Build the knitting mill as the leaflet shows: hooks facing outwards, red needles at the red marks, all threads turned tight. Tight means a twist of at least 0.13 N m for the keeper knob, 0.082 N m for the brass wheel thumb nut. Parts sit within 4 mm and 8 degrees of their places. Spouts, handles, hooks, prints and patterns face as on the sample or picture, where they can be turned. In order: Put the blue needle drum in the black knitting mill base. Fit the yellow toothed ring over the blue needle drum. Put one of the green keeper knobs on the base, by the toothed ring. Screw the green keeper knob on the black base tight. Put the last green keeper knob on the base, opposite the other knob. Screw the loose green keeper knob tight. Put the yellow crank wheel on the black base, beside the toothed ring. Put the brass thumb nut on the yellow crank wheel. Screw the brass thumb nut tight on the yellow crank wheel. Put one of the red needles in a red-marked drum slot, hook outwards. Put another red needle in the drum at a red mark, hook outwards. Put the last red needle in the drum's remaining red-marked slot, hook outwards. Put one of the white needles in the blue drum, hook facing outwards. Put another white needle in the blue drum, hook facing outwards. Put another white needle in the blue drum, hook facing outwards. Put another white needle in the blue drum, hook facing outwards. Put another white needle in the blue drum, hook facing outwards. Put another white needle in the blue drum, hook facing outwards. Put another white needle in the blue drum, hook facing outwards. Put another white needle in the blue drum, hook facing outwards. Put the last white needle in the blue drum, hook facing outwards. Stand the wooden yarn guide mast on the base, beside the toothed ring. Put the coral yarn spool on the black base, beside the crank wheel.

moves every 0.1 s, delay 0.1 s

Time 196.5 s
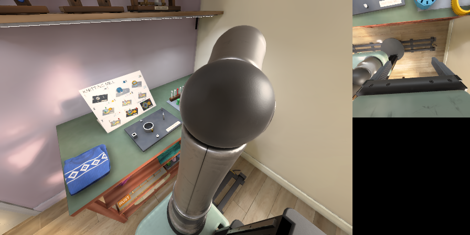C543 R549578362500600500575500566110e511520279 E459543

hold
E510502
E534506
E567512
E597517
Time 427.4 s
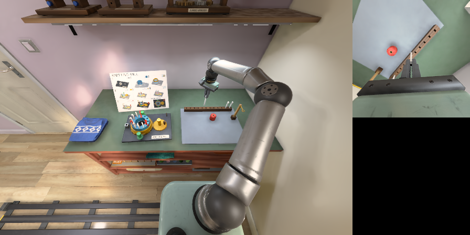C550 R548635413500600500433500574004e577562328 E500550

R459497491500531500500
R458497491500531500500
R458497491500531501500
R458497491500531501500e477491502
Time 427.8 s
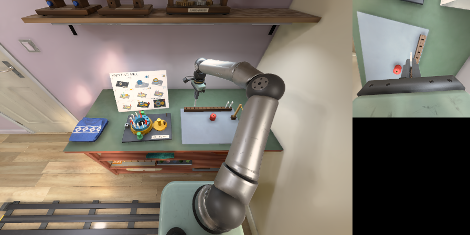C550 R529634409500600500474500597004e567556328 E500550

R458497491499531500500e476493503
R458497491500531500500e474492502
R458497491500531500500
R459497491500531500500
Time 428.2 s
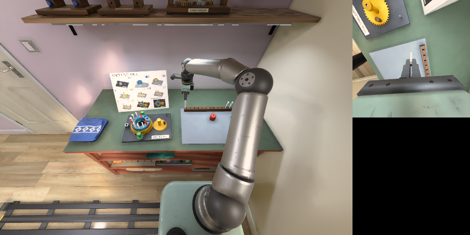C550 R511633404500600500521500598004e556552329 E500550

R459497492500531500500
R458497491500531500500
R458497491500531500500
R458498491500531500500
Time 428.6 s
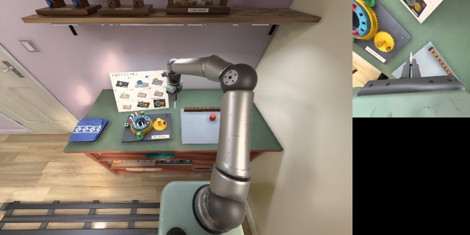C550 R492632400500600500564500577004e543549329 E500550

R458498491500531500500e473500501
R458497491500531500500e473502501
R459497491500531500500
R458497491500531500500
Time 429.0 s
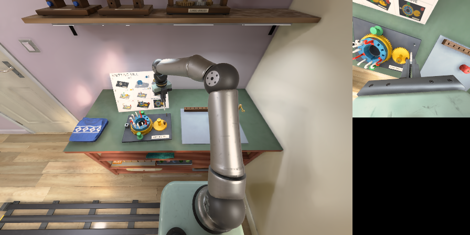C550 R474631396501600500592500540004e530549329 E500550

R458497491500531501500
R459498491500531501500
R459499491500531500500
R460507492500529500500
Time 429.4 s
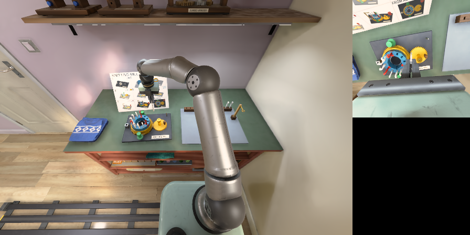C550 R456629392500600500600500493004e516551328 E500550

R465516493501526500500
R478521495500516500500
R491520498500507500500
R499513500
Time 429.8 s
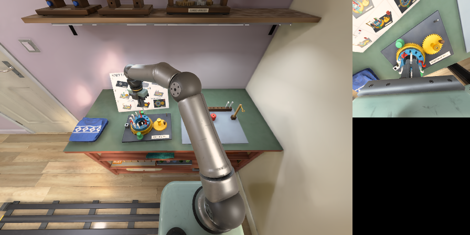C550 R441635389500600500591499458004e505555328 E500550

hold
R501500500
hold
R500501500
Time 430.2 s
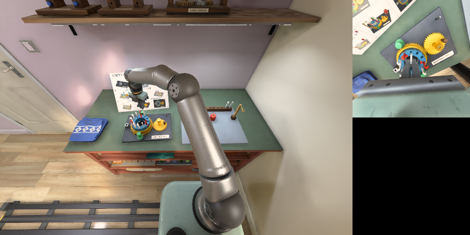C550 R441638389500600500590500457004e504556329 E500550

R500504500
R500507501
R500511501e501506505
R499514500
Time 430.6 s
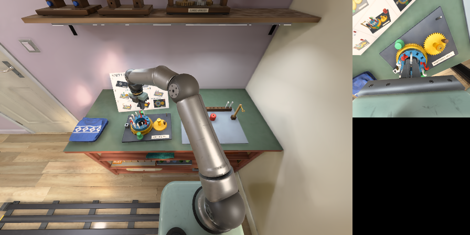C550 R441641389500600500590500457004e504557329 E500550

R500520500
R500524500
R500523500
R500518500
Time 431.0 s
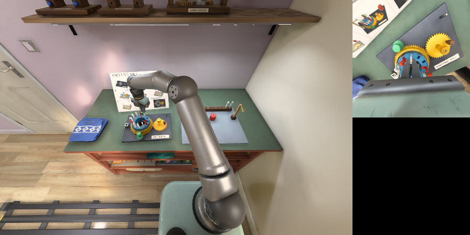C550 R441650389500600499590500457004e503560331 E500550

R500509500
hold
hold
R500501500500500500510
R500501500500500500508
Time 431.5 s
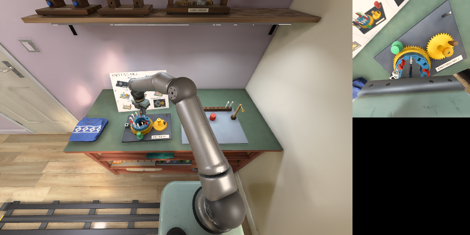C550 R441653389500600500590500457004e503562332 E500550

hold
hold
R500494500
R500483500
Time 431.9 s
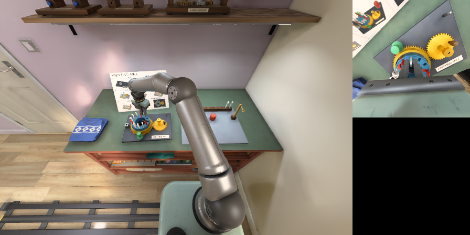C550 R441653389500600500590500457012e503562332 E500550

R506471501
R516461503500499500500
R531465506500497500500
R546480509500496500500e533481497
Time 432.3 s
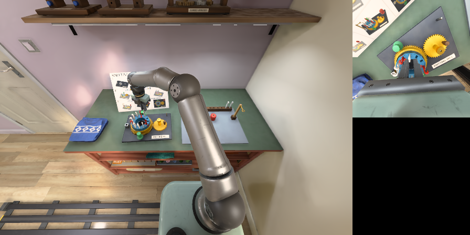C550 R444642390500600500590500457012e506556330 E500550

R556493511499495500500
R559499511499495500500
R558500511500495500500
R558500511500495500500
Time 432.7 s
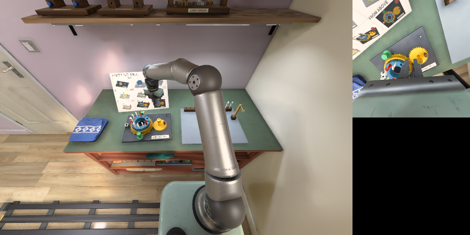C550 R467636394500600500593500464012e521549328 E500550

R559500511500495500500
R559500511500495499500e532496497
R559500512500495499500
R559500512500495500500
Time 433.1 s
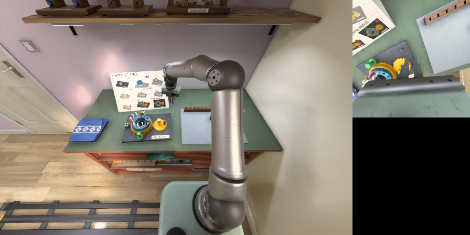C550 R493636399500600500596500471012e535545326 E500550

R558500511500495500505
R558500511500495500500
R558500511500495500500
R559500511500495500500
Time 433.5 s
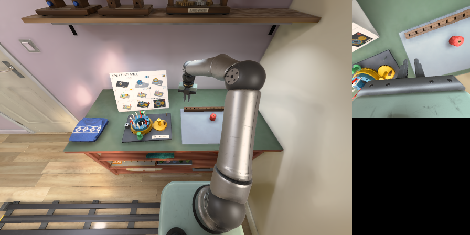C550 R519636405500600500598500479017e547545325 E500550

R559500511500495500500e528508501
R559500511500496499500e528511502
R558500511500496499500
R558500512500495500500
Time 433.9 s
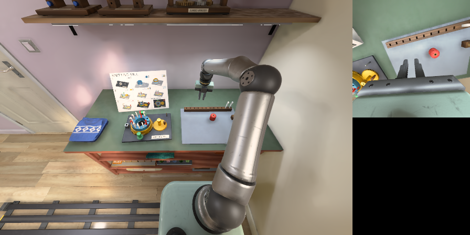C550 R544636410500600500599500486017e559549325 E500550

R559500512500495500500
R559500511500495500500
R558500511500495500500
R558500511500495500500
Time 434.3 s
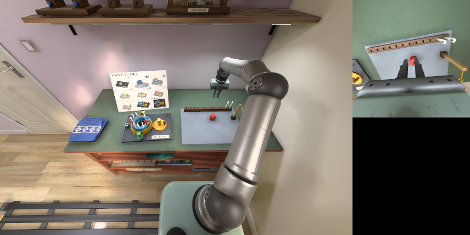C550 R570636415500600500600500494017e569556327 E500550

R555506511501495499500
R548515509501496499500
R533521506500497500500
R516523504
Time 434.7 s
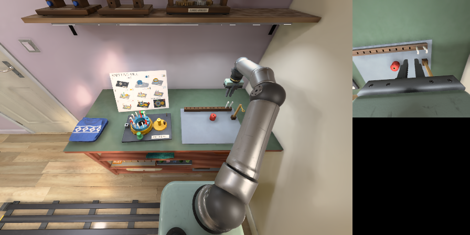C550 R594639419500600500600500501017e577567331 E500550

R505517501
R501507500
R500502500
hold
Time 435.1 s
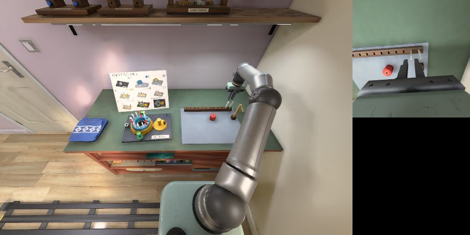C550 R599646420500600500600500502017e579572333 E500550

hold
R499506500500501500500e503503500
R499513501500502500500e504506501
R500518501500502500500
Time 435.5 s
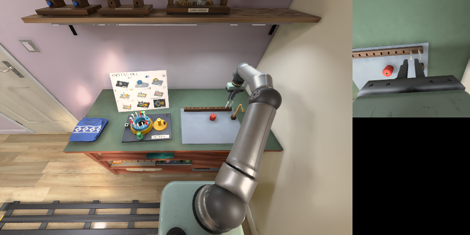C550 R598647420500600500600500502017e580573333 E500550

R499519500
R499518500
R500514500
R500507500
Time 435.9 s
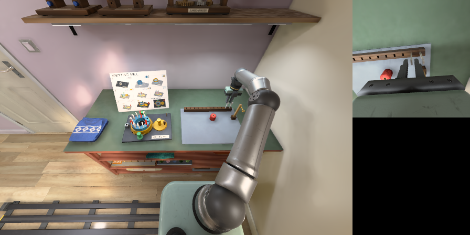C550 R598655420500600500600500500017e581576334 E500550

hold
hold
R499500500500500500483
hold
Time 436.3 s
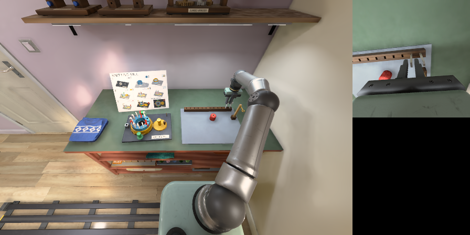C550 R598657420500600500600500500017e581577334 E500550

R500500500
hold
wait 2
R500489500
R499477500
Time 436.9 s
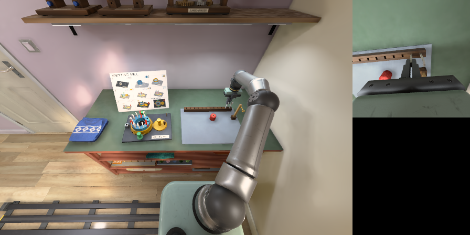C550 R598657420500600500600500500004e581577334 E500550

R494462499500498500500
R485456497500494500500
R468464493500487500500
R453480489500481500500
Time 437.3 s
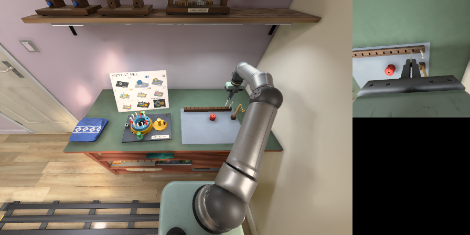C550 R595642420500600500600500504004e578569332 E500550

R445490487499478500500e489473487
R443494486499477500500e489478489
R443497487500476500500e487481491
R442497487500476500500
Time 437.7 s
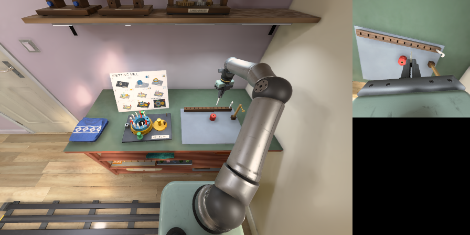C550 R572636414500600500594500535004e573557326 E500550

R442496487500477501500
R442496487500477501500
R443497487500476500500
R442497487500476500500e485494501
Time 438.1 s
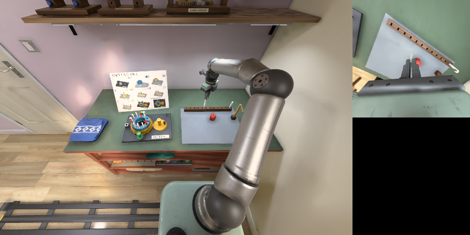C550 R547635408500600500575500566004e566550324 E500550

R442497487500477500500e486496503
R443496487500477500500
R442496487500476500500
R442497487499476501500
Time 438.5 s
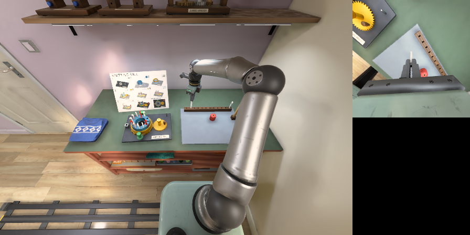C550 R521633402501600501546499589004e559548324 E500550

R443497487499477501500
R443496487500477500500
R442496486500477500500e478507510
R442497487500477500500
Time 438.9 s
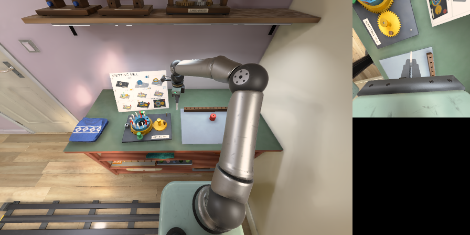C550 R496632397500600500512500599004e549548328 E500550

R443498487500477500500
R443497487500476501500
R443496487500476501500
R444498487500477500500
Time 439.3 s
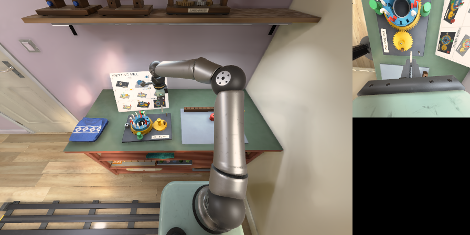C550 R470630390500600500476500597004e537552332 E500550

R449507488501480500500e469518511
R458516491500483500500
R476521495500490501500
R490521497
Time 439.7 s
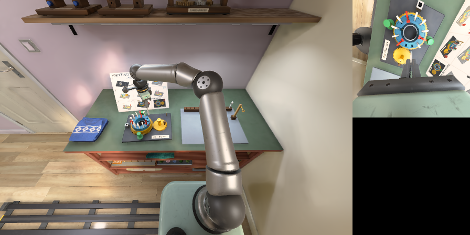C550 R448633385500600500447500585004e523560337 E500550

R499512499
R500504501500499500500
hold
hold
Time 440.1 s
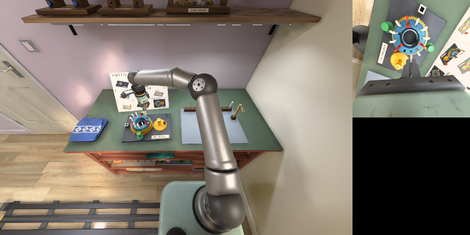C550 R446639385500600500444500583004e521562338 E500550

R501503499
R501507499
R501511500
R500515500
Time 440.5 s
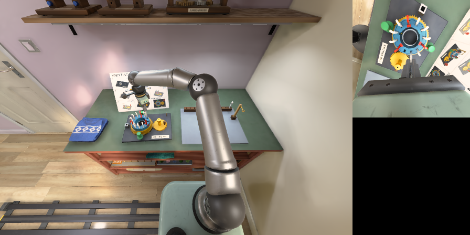C550 R446640385500600500444500583004e522562338 E500550

R500521500
R500524500
R500521500
R500516500
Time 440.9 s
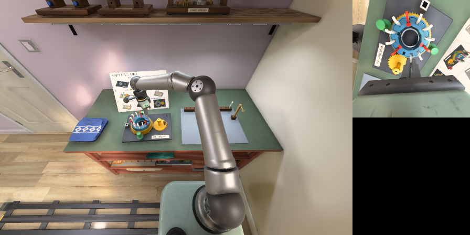C550 R446649385500600500444500583004e521565340 E500550

R500509500
hold
hold
R500501500500500500510
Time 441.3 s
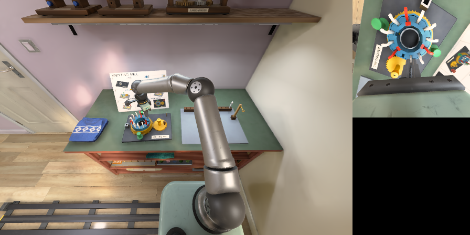C550 R446653385500600500444500583004e521567341 E500550

R500501500500500500508
hold
hold
R500494500
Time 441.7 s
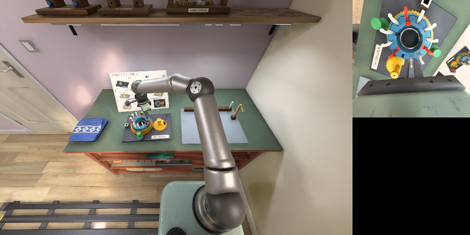C550 R446653385500600500444500583012e521567341 E500550

R500483500
R506471501500503500500
R517461504500507500500e515481491
R533465507500512500500e525480491
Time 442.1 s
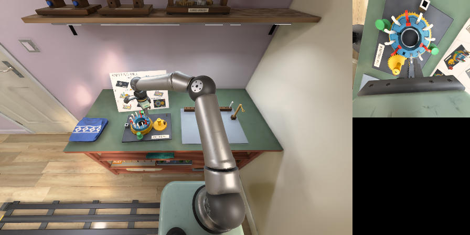C550 R447646385500600500445499584012e522564339 E500550

R548480510500518500500
R557494512499522500500
R560499513499523500500
R559500513500523500500
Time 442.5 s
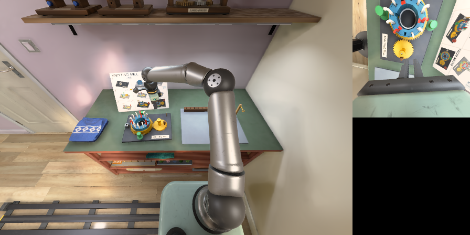C550 R466636389500600500468500595012e535555335 E500550

R559499513500523500500e531490489
R560500513500523499500e530493490
R560500513500523500500
R559500512500522500500
